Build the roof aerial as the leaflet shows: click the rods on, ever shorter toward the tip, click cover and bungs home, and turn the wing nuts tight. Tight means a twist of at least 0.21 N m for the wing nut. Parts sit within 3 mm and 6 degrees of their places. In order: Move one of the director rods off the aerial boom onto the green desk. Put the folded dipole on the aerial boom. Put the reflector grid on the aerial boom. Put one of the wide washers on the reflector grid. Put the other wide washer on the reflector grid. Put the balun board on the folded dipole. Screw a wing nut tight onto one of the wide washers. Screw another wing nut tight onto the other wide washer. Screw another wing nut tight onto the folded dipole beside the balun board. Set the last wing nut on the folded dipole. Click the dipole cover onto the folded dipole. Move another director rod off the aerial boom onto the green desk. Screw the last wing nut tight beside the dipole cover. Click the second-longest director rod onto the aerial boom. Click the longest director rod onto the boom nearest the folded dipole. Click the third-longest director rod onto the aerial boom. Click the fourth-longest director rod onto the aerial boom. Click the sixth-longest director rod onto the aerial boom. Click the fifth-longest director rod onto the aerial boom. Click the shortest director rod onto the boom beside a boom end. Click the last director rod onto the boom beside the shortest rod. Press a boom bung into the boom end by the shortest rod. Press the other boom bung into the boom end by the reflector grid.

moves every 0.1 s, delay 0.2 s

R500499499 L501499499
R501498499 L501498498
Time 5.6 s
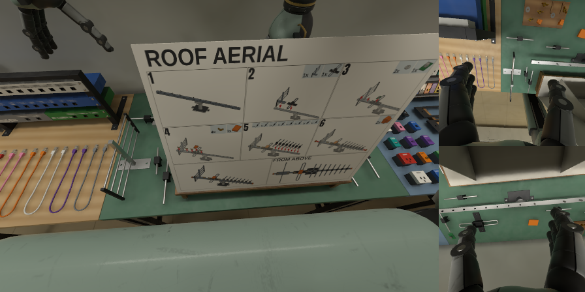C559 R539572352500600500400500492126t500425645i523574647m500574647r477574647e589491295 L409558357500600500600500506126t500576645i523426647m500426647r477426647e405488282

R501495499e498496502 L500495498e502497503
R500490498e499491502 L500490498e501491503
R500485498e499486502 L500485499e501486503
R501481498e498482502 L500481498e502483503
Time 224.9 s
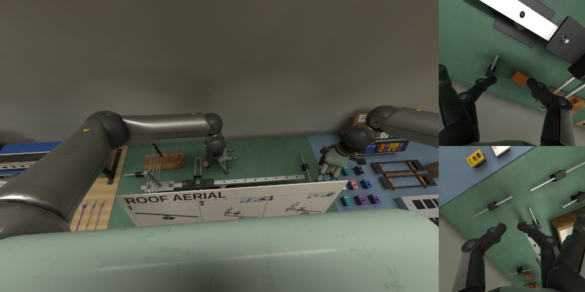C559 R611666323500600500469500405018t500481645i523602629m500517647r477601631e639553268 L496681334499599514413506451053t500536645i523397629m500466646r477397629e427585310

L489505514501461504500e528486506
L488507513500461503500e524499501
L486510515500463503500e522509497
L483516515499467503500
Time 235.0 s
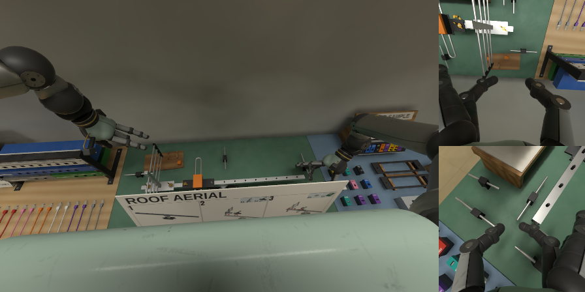C559 R610682312452578460436500577024t500478645i523602629m500520647r477601631e625574289 L406625327501600505400501496048t500533645i523397629m500468646r477398629e362534267

R498515490498533511500e516514461 L455478512497500501500
R493522493499522507500e507515471 L459481510498500501500e504488505
R487527496500510503500 L464484509e506486505
R483524499501503501500 L472488508
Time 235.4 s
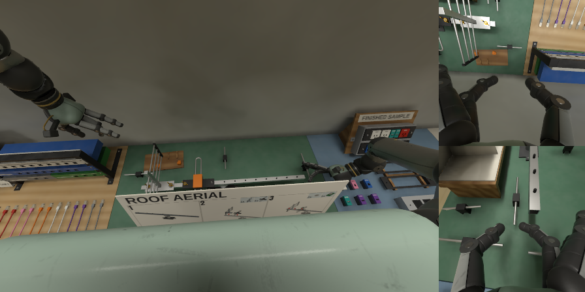C559 R609688310426566488484501599024t500478645i523602629m500520647r477601631e630582276 L386615333501600501400501495048t500533645i523397629m500468646r477398629e361531264

R486515499 L480492506
R491507498 L490495502
R497502498
hold
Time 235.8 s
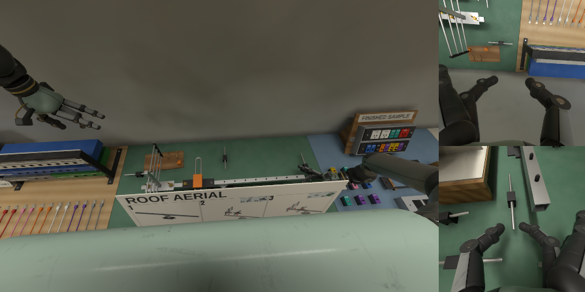C559 R604698309423564494493501600024t500478645i523602629m500520647r477601631e628589273 L373610336501600500400501495048t500533645i523397629m500468646r477398629e363527264

L500499498
R499499499
R496502500
R492506501t500501500m500498500r500502498 L500500499
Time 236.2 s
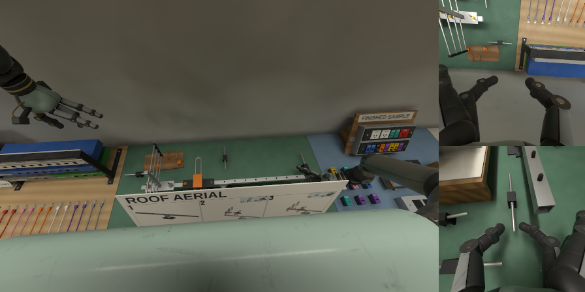C559 R603698309423564495493500600024t500478645i523602629m500520647r477601631e628589273 L373609337500600500400500495048t500533645i523397629m500468646r477398629e363527265

R489509500501499500500t500503500m500496499
R488510499t500508498i500496503m500487496r500499500
R488509499t500502500i500501500m500498500r500503498
R490507499t500504500m500497501
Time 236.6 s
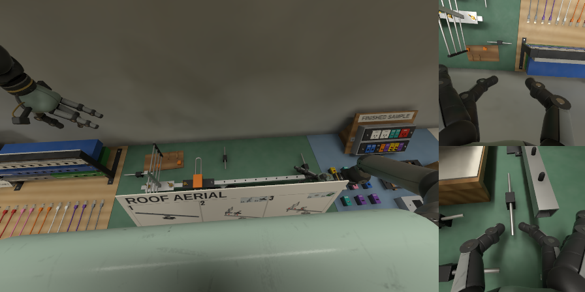C559 R600701310424564494492500600022t500479645i523602629m500519647r477600631e627591273 L373610337500600500400500495048t500533645i523397629m500468646r477398629e363527265

R493504499t500503501m500499502
R497502499m500497501
Rt500504500m500495500
R500499498501499499500t500505500m500495500
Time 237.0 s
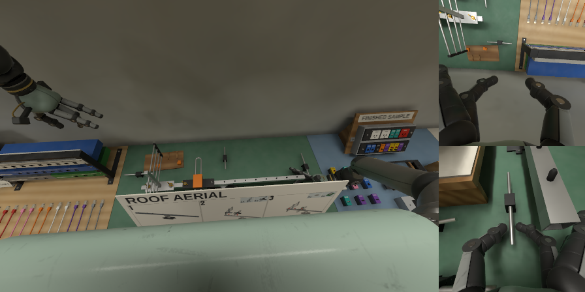C559 R596704310424564494492499600013t500483645i523603629m500514647r477600631e626593273 L373610337500600500400500495048t500533645i523397629m500468646r477398629e363527265

Rt500505500m500495500
R500499499500500500500t500501500m500497499
Rt500509496i500496503m500485492r500499500
Rt500517491i500494505m500473484r500497503
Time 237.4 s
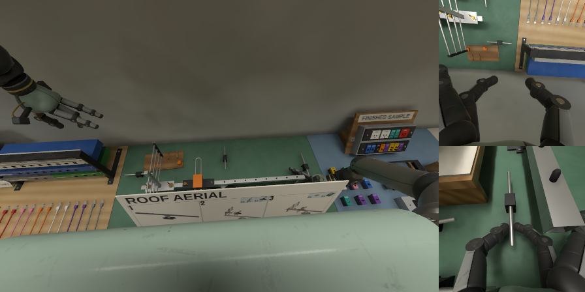C559 R596704309424565494491499600005t500487645i523603629m500510647r477601631e626593272 L373610337500600500400500495048t500533645i523397629m500468646r477398629e363527265

R501499499t500522488i500494505m500468479r500494505
R504496499i500494505m500469480r500494505
R507491499i500494505m500468480r500493505
R514488500i500493505
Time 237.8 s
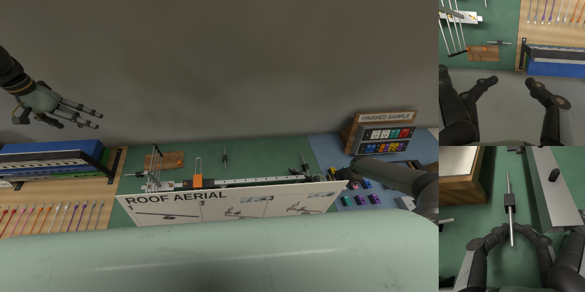C559 R596704310424565494491499600001t500489644i523598633m500508646r477597634e626593273 L373610337500600500400500495048t500533645i523397629m500468646r477398629e363527265

R518487501i500493504r500496503
R518489501i500493504
R514492500i500493504
R507496500i500493504
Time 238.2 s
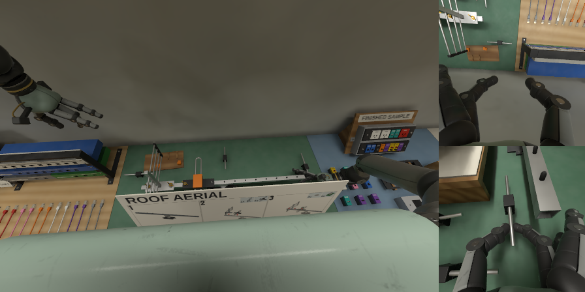C559 R602700310424565494491499600001t500489644i523590638m500508646r477588641e627591273 L373610337500600500400500495048t500533645i523397629m500468646r477398629e363527265

R502498499i500493504
Ri500493503
hold
hold
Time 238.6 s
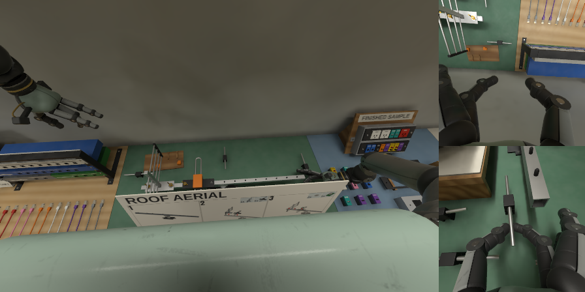C559 R606698310424565494491499600001t500489644i523583643m500508646r477589640e627590275 L373610337500600500400500495048t500533645i523397629m500468646r477398629e363527265

hold
hold
R499500498
hold
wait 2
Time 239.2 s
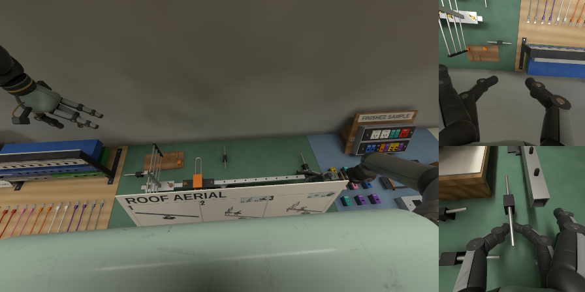C559 R606698310424565494491499600001t500489644i523578645m500508646r477589640e627590275 L373610337500600500400500495048t500533645i523397629m500468646r477398629e363527265

R504495499t500524487m500464476
R507491501t500526484m500461471
R506490507t500527484m500460471
R502491513500499500500
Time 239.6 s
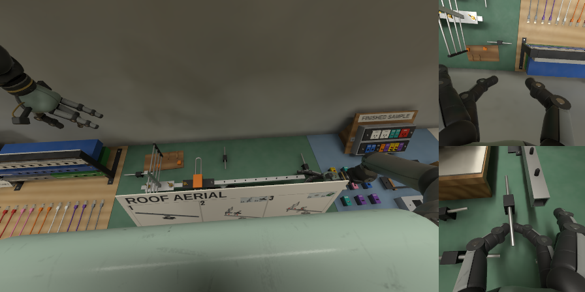C559 R607697310424565494492499600001t500489644i523578645m500508646r477589640e627589275 L373610337500600500400500495048t500533645i523397629m500468646r477398629e363527265

R498492521t500521487m500468477r500499500
R496494526500498499500t500524485m500465473
R494495525500497499500t500498503i500525484m500502503r500514489
R495497514t500499503m500501503
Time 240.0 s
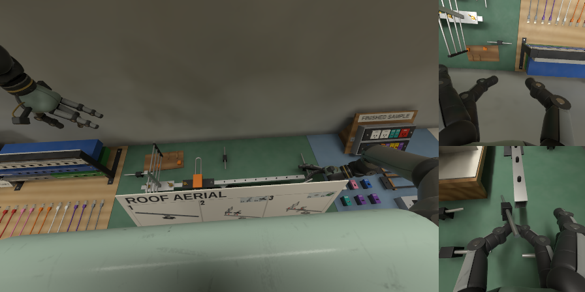C559 R607694317424565494491499600000t500492642i523578645m500503644r477588641e625588280 L373609337500600500400500495048t500533645i523397629m500468646r477398629e363527265

Rt500500502
R500499497t500504500
R500499498t500512494i500500501m500481490r500500499
Rt500522487i500495504m500466477r500496503
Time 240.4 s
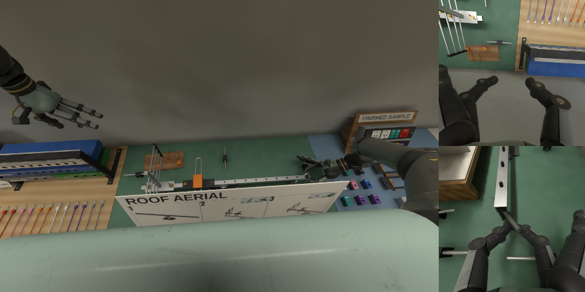C559 R606693322425565492488499599000t500490645i523601630m500506647r477601630e620589286 L373610336500600500400500495048t500533645i523397629m500468646r477398629e363527264

Rt500529481i500494505m500457466r500494505
Rt500527483i500494505m500460468r500494505
R499500497t500521488i500494505m500466477r500494505
R500501493t500515492i500493505m500474484r500494505
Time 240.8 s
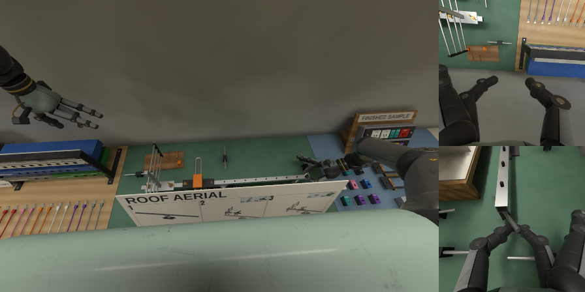C559 R606694323425565492488499599000t500494644i523597633m500504646r477598633e620589286 L373610337500600500400500495048t500533645i523397629m500468646r477398629e363527265

R500502489501501501500t500512494i500493505m500478488r500493505
R500503487502502501500t500514493i500493504m500475486r500493504
R500504485503502501500t500517491i500493504m500471482r500496503
R500505485504503502500t500520488i500493504m500467477r500496503
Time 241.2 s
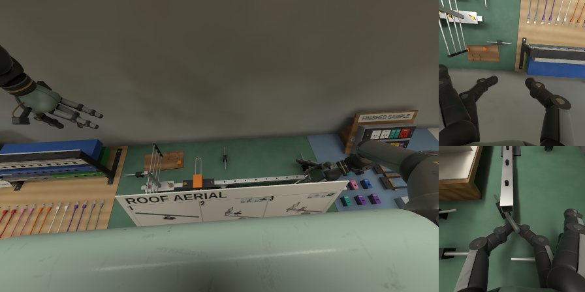C559 R606695320424565493489498599000t500493644i523590639m500504647r477591639e621589284 L373610336500600500400500495048t500533645i523397629m500468646r477398629e363527264

R500505485504503502500t500523486i500493504m500464473r500495503
R500504485504503502500t500524485i500494503m500462471r500499500
R500504486504503502500t500519490i500495502m500469480r500501499
R500505485504503501500t500513494i500496502m500477487r500498501
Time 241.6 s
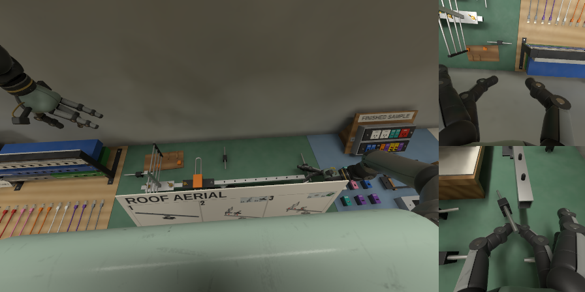C559 R606697314422563499493493599000t500494644i523582643m500504647r477585643e626590276 L373609337500600500400500495048t500533645i523397629m500468646r477398629e363527265

R500506485504503501500t500512494i500497501m500478488r500496502
R501506486504503502500t500514493m500475485r500496502
R502507487503503502500t500518490i500499500m500471481
R502508489502502501500t500519489m500469479r500498501
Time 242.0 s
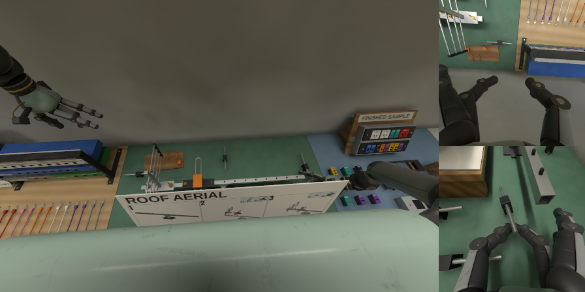C559 R606700309421561506497487599000t500493644i523577646m500504647r477583643e629591267 L373610337500600500400500495048t500533645i523397629m500468646r477398629e363527265

R501508492502501500500t500514493i500499500m500476486r500497501
R500507495t500515492i500501500m500474484r500498501
R500504497t500510494i500504498m500480488r500502499
Rt500496499i500513493m500499496r500513492
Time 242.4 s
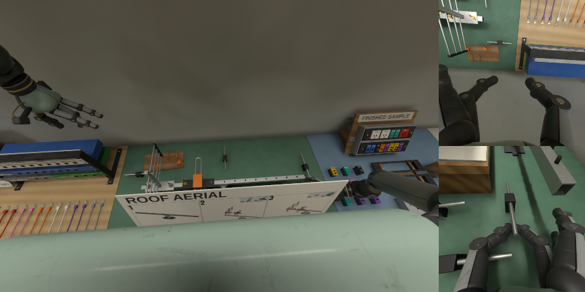C559 R607703305421560510500484599000t500493644i523576646m500504647r477580645e629594263 L373610337500600500400500495048t500533645i523397629m500468646r477398629e363527265

Rt500483501i500518490m500517500r500518488
Rt500480501i500519489m500522500
Ri500515489r500513490
Ri500509493r500507495
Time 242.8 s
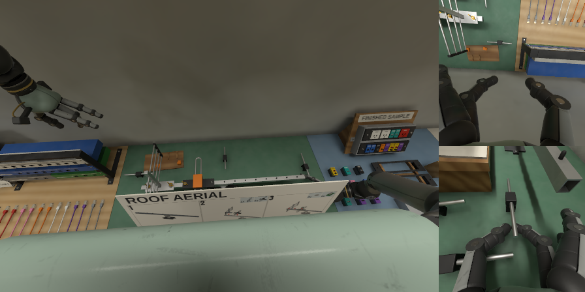C559 R607704305421560510500484599007t500486644i523590638m500511645r477592637e629594263 L373610337500600500400500495048t500533645i523397629m500468646r477398629e363527265

Rr500505496
Ri500503498
Ri500503497
Rr500503497
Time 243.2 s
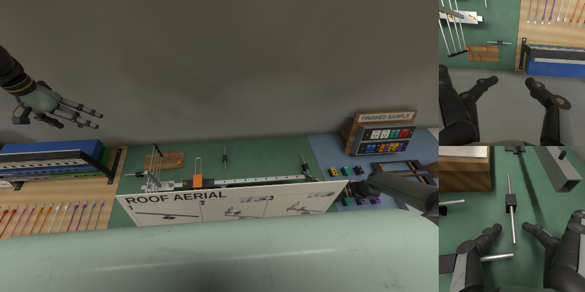C559 R607704305421560510500484599036t500473645i523600631m500526646r477602629e629594263 L373610337500600500400500495048t500533645i523397629m500468646r477398629e363527265

Rr500504496
Rr500504496
Rr500504496
R497500499500500501500
R492500500499500503500r500504496
R486500500497499505500
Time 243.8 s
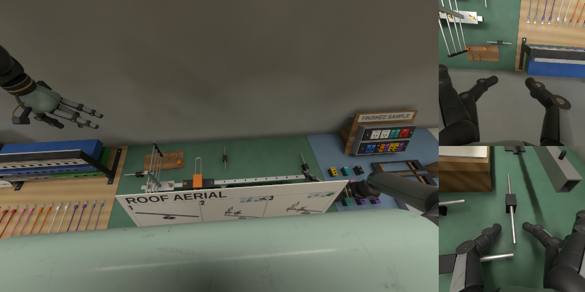C559 R607704305421560510500484599037t500472645i523602629m500526646r477600632e629594263 L373610337500600500400500495048t500533645i523397629m500468646r477398629e363527265

R483500500496497507500
R482500500495497508500
R482500501495497508500r500503497
R484500501496498507500t500501500m500499500
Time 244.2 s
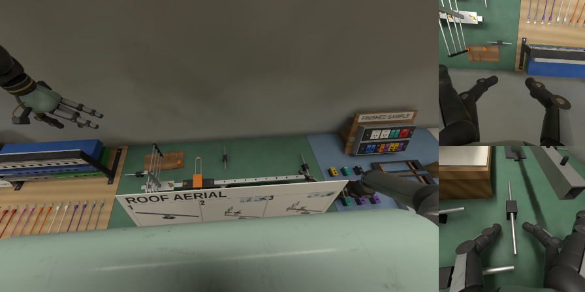C559 R602704305416555506499487599037t500472645i523603629m500526646r477600632e625598268 L373609337500600500400500495048t500533645i523397629m500468646r477398629e363527265

R486499500497498504500t500508498i500497502m500488497r500501499
R491499498t500502500i500500501m500499500r500503497
R496500499t500504501m500497501
R499500499t500505501i500502499m500498502
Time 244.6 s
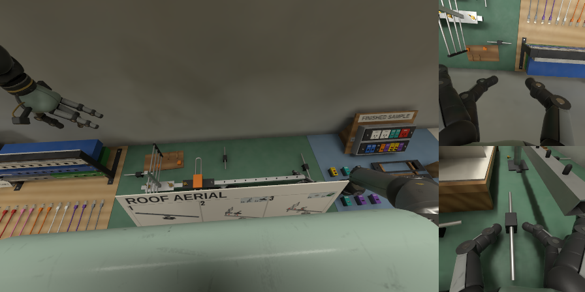C559 R595704305412547500497494600033t500473645i523602629m500524646r477599632e618602274 L373610337500600500400500495048t500533645i523397629m500468646r477398629e363527264

Rt500509501m500492501
Rt500505499m500493498
Rt500515494i500497503m500479491r500501499
Rt500523489i500494505m500467482r500498502
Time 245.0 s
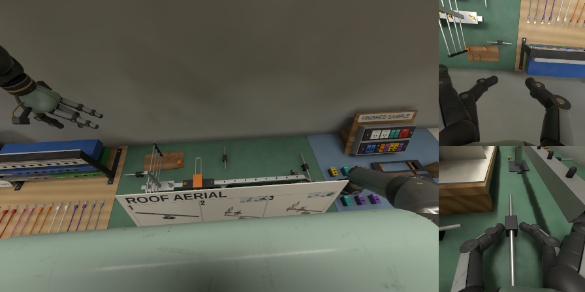C559 R594705305411546500496494600023t500479645i523603629m500519647r477599633e618602274 L373610337500600500400500495048t500533645i523397629m500468646r477398629e363527265

R502497499t500527486i500492506m500463478r500495504
R504495499t500525488i500493506r500494504
R507493499i500494505m500464479r500494504
R510493499i500493505r500495504
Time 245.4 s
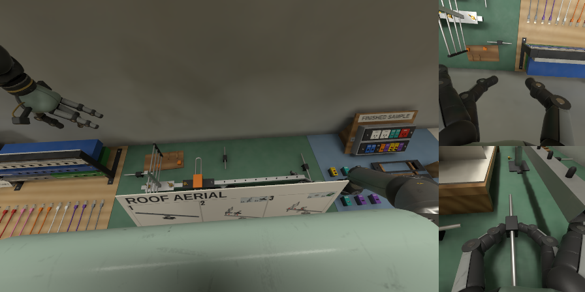C559 R594704305411547500496494600015t500483644i523597634m500516645r477596635e618602274 L373610337500600500400500495048t500533645i523397629m500468646r477398629e363527265

R510493500r500493504
R509494500
R505496500i500496502r500496502
Ri500495503r500495502
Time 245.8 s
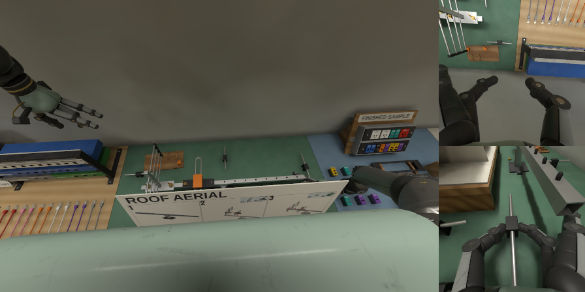C559 R598702305412547500496494600015t500483644i523590639m500516645r477589640e620600274 L373610337500600500400500495048t500533645i523397629m500468646r477398629e363527265

Ri500495503r500495503
Ri500495502r500495503
Ri500497501r500495502
R504498499i500498501r500498501
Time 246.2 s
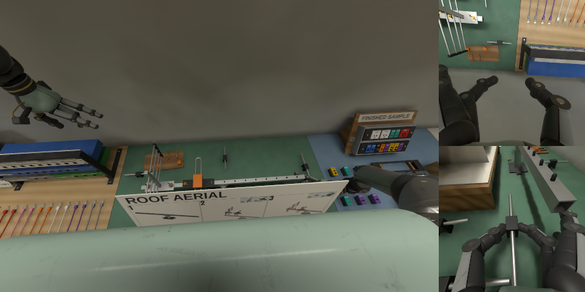C559 R600701306411547500496494600015t500483644i523585642m500516645r477582643e620600275 L373610337500600500400500495048t500533645i523397629m500468646r477398629e363527265

R509497499i500496502
R512494500500500501500r500499500
R513491500
R511487500
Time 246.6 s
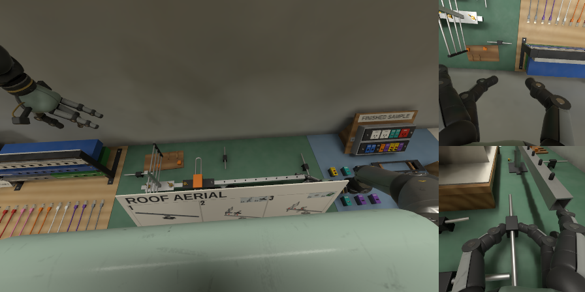C559 R602701306411547500497494600015t500483644i523581644m500516645r477579645e619600275 L373610337500600500400500495048t500533645i523397629m500468646r477398629e363527265

R509484499
R506479499
R504473499
R497466499499501499500
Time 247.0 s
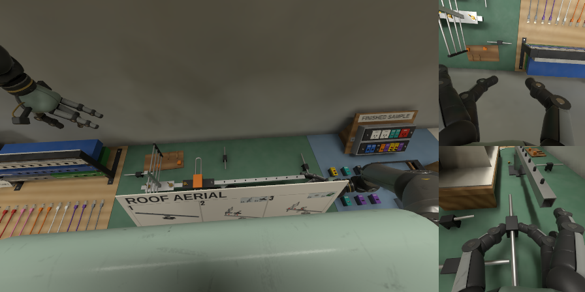C559 R606696306411546500497494600015t500483644i523578645m500516645r477577645e622597275 L373610337500600500400500495048t500533645i523397629m500468646r477398629e363527265

R489459498499501498500
R485459497500500494500e533456460
R484465496500500490500e528454460
R482469498501501488500
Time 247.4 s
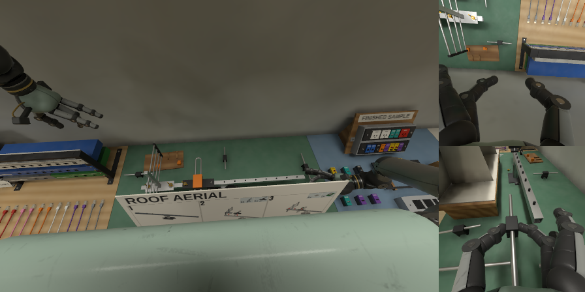C559 R605682306412548500497495600015t500483644i523578645m500516645r477577645e633583268 L373610337500600500400500495048t500533645i523397629m500468646r477398629e363527264

R479469500501501487500
R478468500501501486500
R479471499501501488500
R482475498500500491500
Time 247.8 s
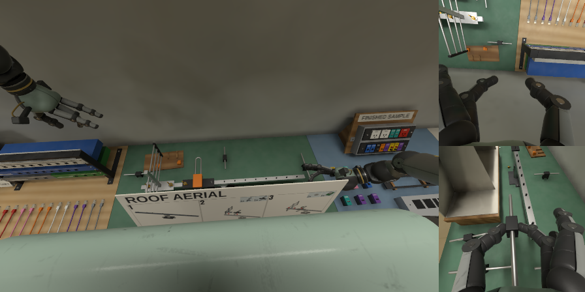C559 R598668306422562500496495600015t500483644i523578645m500516645r477577645e643563254 L373609337500600500400500495048t500533645i523397629m500468646r477398629e363527265

R486481498500500494500
R490486498
R494492498
hold
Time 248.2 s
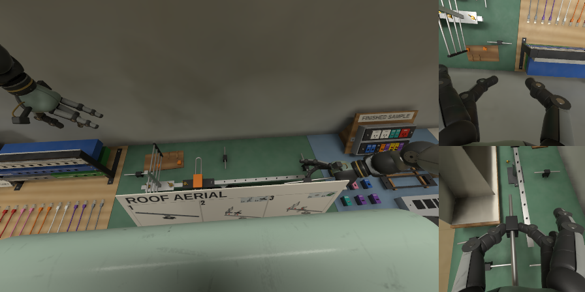C559 R591658305432574501496495600015t500483644i523578645m500516645r477577645e644549249 L373609337500600500400500495048t500533645i523397629m500468646r477398629e363527265

hold
hold
B500500505
B500500516
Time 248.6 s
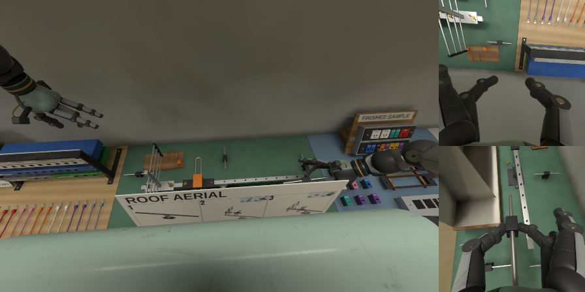C559 R589656305433574501496495600015t500483644i523578645m500516645r477577645e644548248 L373609337500600500400500495048t500533645i523397629m500468646r477398629e363527265

B500500529
B500500541
B500500552
B500500561
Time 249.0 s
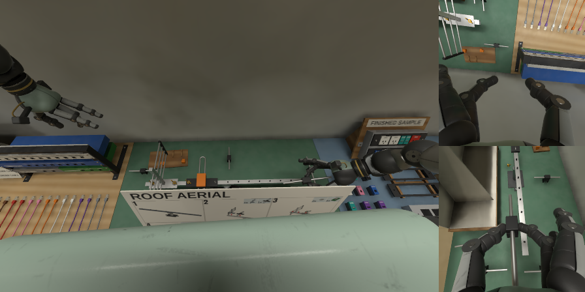C559 R589656305432574501496495600015t500483644i523578645m500516645r477577645e644548246 L372609337500600500400500495048t500533645i523397629m500468646r477398629e363527267

B500500568
B500500574
B500500576
B500500577
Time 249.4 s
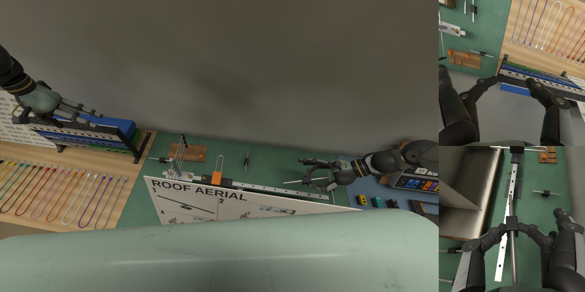C559 R589656305432574501496495600015t500483644i523578645m500516645r477577645e645548244 L373609337500600500400500495048t500533645i523397629m500468646r477398629e364527269

B500500575
B500500572
B500500567
B500500560
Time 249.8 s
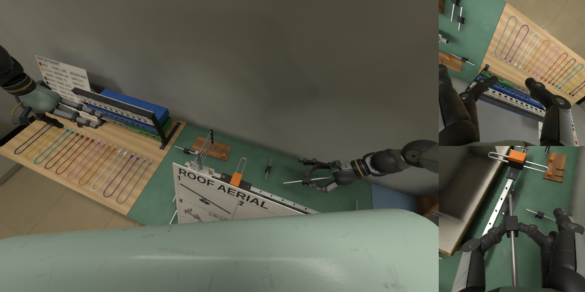C559 R589656305432574501496495600015t500483644i523578645m500516645r477577645e645548244 L373609337500600500400500495048t500533645i523397629m500468646r477398629e364527268

B500500549
B500500539
B500500526
B500500514
